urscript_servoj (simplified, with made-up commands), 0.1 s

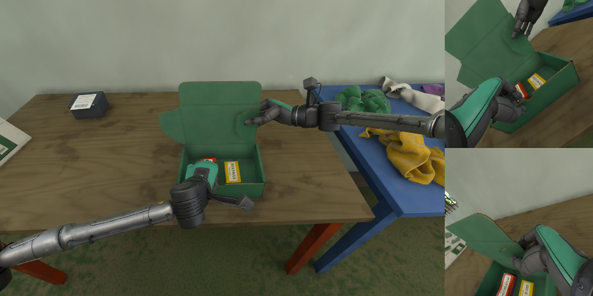R joints 93 42 -116 74 16 25 147, 619 -76 961, -11 91 -41, 99 10 -4, 3, tips 18 32 123, 21 49 124, 7 50 124, -12 55 120, -26 50 109. L joints 44 37 -73 120 -2 -78 74, 451 30 856, 26 -2 -96, -96 10 -26, 3, tips 16 -38 124, 21 -56 126, 4 -54 125, -14 -53 123, -28 -55 109. Torso joints 278. Base. Head 0 40. Camera 122 0 1335, 71 0 -71, 0 -100 0
right: servoj([1.6274, 0.7252, -2.0326, 1.2886, 0.2798, 0.4308, 2.5642])
right: rq_move(248)
right: set_thumb([0.018, 0.032, 0.123])
right: set_index([0.021, 0.049, 0.124])
right: set_middle([0.007, 0.050, 0.124])
right: set_ring([-0.012, 0.055, 0.120])
right: set_little([-0.026, 0.050, 0.109])
left: servoj([0.7698, 0.6403, -1.2828, 2.1005, -0.0358, -1.3536, 1.2831])
left: rq_move(248)
left: set_thumb([0.016, -0.038, 0.124])
left: set_index([0.021, -0.056, 0.126])
left: set_middle([0.004, -0.054, 0.125])
left: set_ring([-0.014, -0.053, 0.123])
left: set_little([-0.028, -0.055, 0.109])
set_torso([0.278])
set_base([0.000, 0.000, 0.0000])
set_head([-0.0009, 0.6970])

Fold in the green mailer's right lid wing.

right: servoj([1.6157, 0.7178, -2.0348, 1.2811, 0.2793, 0.4282, 2.5608])
right: rq_move(255)
right: set_thumb([0.014, 0.058, 0.112])
right: set_index([0.019, 0.035, 0.117])
right: set_middle([0.005, 0.040, 0.119])
right: set_little([-0.027, 0.048, 0.108])
left: servoj([0.7968, 0.6401, -1.2460, 2.1441, 0.0173, -1.4060, 1.2474])
left: rq_move(201)
left: set_thumb([0.016, -0.027, 0.124])
left: set_index([0.021, -0.068, 0.125])
left: set_middle([0.004, -0.066, 0.125])
left: set_ring([-0.013, -0.065, 0.122])
left: set_little([-0.028, -0.067, 0.109])
set_base([0.000, 0.000, 0.0001])
set_head([0.0012, 0.6977])
